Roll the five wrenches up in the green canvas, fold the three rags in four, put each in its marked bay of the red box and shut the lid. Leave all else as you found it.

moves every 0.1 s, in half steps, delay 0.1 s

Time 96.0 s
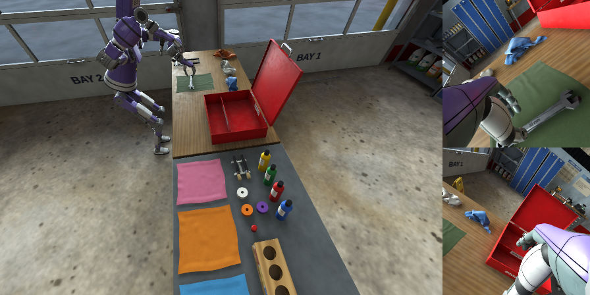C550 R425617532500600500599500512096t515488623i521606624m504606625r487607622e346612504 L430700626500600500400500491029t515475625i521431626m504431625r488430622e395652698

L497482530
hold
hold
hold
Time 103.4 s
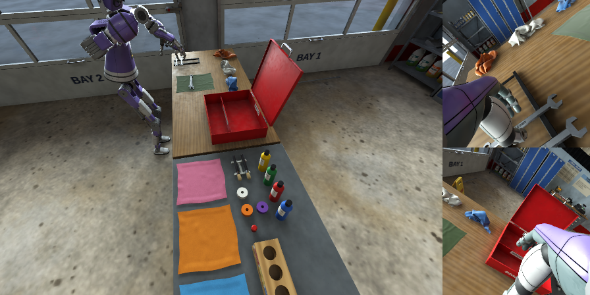C550 R425617532500600500599500512096t515488623i521606624m504606625r487607622e337595500 L397708715500600500401500487030t515476624i521431626m504431625r488430622e320620748

L499518498
L501518497
L502516499
hold
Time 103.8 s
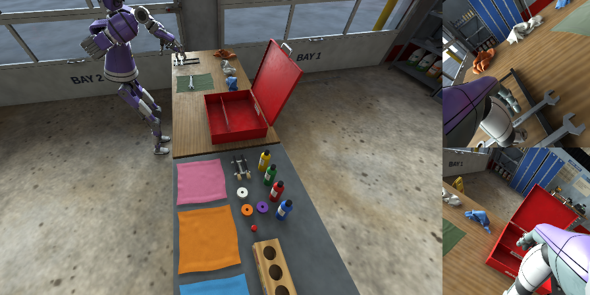C550 R425617532500600500599500512096t515488623i521606624m504606625r487607622e337595500 L397712714500600500401500487030t515476624i521431626m504431625r488430622e322621748

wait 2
L500500500
Lt500497500i500504500m500503500r500504500
Lt500494500i500506500m500505500r500506500
Li500506500m500505500r500506500
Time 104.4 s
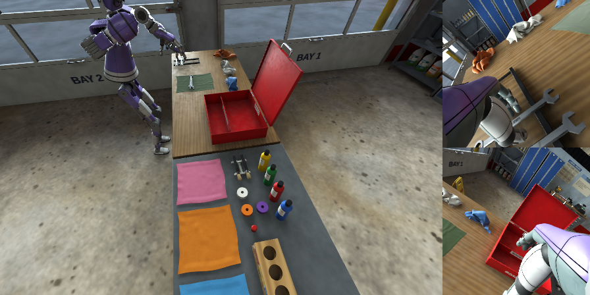C550 R425617532500600500599500512096t515488623i521606624m504606625r487607622e337595500 L397713715500600500401500487028t515475624i521432626m504432625r488431622e322622747

Lt500495500i500504500m500505500r500504500
Lt500498499i500503499m500501500
Lt501491498i499506498m500502499
Lt500497500i500503500m500504500r500503500
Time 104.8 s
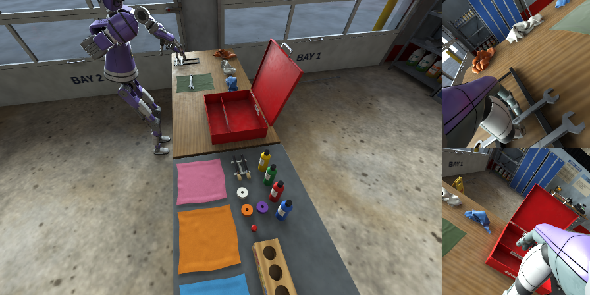C550 R425617532500600500599500512096t515488623i521606624m504606625r487607622e337595500 L397713715500600500401500487016t515469624i521438626m504437625r488437622e322622747

Li500503501r500506500
Lt499505501i500498501m500504501
Lm500505500r500506499
Lt500503500m500505500r500506499
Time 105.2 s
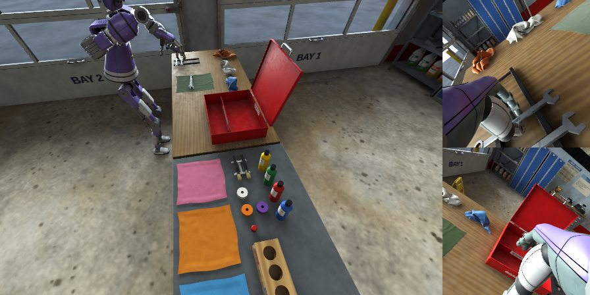C550 R425617532500600500599500512096t515488623i521606624m504606625r487607622e337595500 L397713715500600500401500487011t515467624i521441626m504441625r488442622e322622747

Lm500506500r500506500
Lt500497499i500503499m500501499r500502500
Lt501489498i500507498m500502499
Lt502482495i500510497m501503498
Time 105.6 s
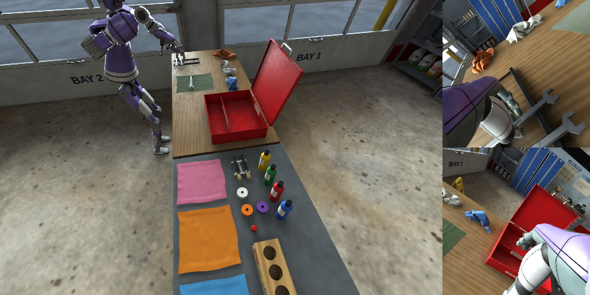C550 R425617532500600500599500512096t515488623i521606624m504606625r487607622e337595500 L397713715500600500401500487012t515470624i521439626m504447626r488448622e322622747

Lt502481494i500510497m501506497
Li499510496
Lt501483494i499512496m500508496r500502500
Lt500483494
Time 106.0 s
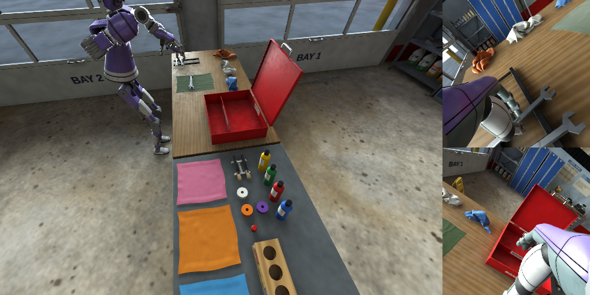C550 R425617532500600500599500512096t515488623i521606624m504606625r487607622e337595500 L397713715500600500401500487006t516465624i521443625m504446625r488447622e322622747

hold
Lr500504498
L500498500
L500486500
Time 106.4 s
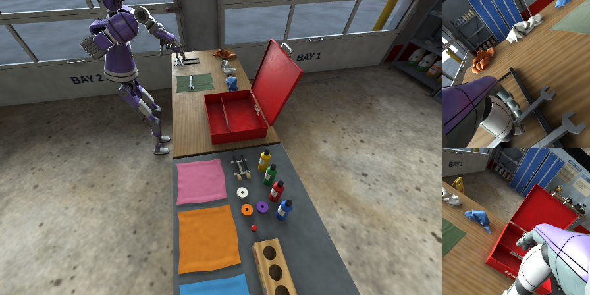C550 R425617532500600500599500512096t515488623i521606624m504606625r487607622e337595500 L397713715500600500401500487006t516466624i521443625m504446625r487449621e322622747

L501474497
L501470497498500501500
L503470493
L510466478e509488499
